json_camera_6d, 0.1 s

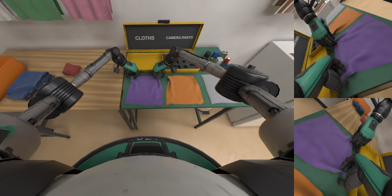R 89 -153 720, 15 43 89, -99 0 17, 26, tips 15 26 124, 21 67 125, 4 67 125, -12 67 122, -28 69 109. L -112 -153 721, -15 43 89, -98 4 -18, 25, tips 15 -26 124, 21 -67 126, 4 -66 125, -13 -68 121, -26 -73 108. Base. Head 0 57. Camera 567, 0 -50 -87
{"right": {"position": [0.089, -0.153, 0.720], "rotation": [-0.075, 0.903, -0.423, -0.986, -0.004, 0.167], "gripper": 0.026, "thumb": [0.015, 0.026, 0.124], "index": [0.021, 0.067, 0.125], "middle": [0.004, 0.067, 0.125], "ring": [-0.012, 0.067, 0.122], "little": [-0.028, 0.069, 0.109]}, "left": {"position": [-0.112, -0.153, 0.721], "rotation": [0.114, 0.902, -0.416, -0.982, 0.039, -0.185], "gripper": 0.025, "thumb": [0.015, -0.026, 0.124], "index": [0.021, -0.067, 0.126], "middle": [0.004, -0.066, 0.125], "ring": [-0.013, -0.068, 0.121], "little": [-0.026, -0.073, 0.108]}, "base": [0.000, 0.000, 0.000], "head": [-0.002, 0.998]}

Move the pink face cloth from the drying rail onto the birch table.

{"right": {"position": [0.095, -0.153, 0.719], "rotation": [-0.075, 0.901, -0.427, -0.982, 0.007, 0.188], "gripper": 0.025, "thumb": [0.015, 0.026, 0.124], "index": [0.021, 0.067, 0.125], "middle": [0.004, 0.067, 0.125], "ring": [-0.012, 0.067, 0.122], "little": [-0.028, 0.070, 0.109]}, "left": {"position": [-0.118, -0.153, 0.721], "rotation": [0.118, 0.900, -0.419, -0.979, 0.034, -0.201], "gripper": 0.025, "thumb": [0.015, -0.027, 0.124], "index": [0.021, -0.067, 0.125], "middle": [0.004, -0.066, 0.125], "ring": [-0.013, -0.068, 0.121], "little": [-0.028, -0.071, 0.109]}, "base": [0.000, 0.000, 0.000], "head": [0.001, 0.998]}
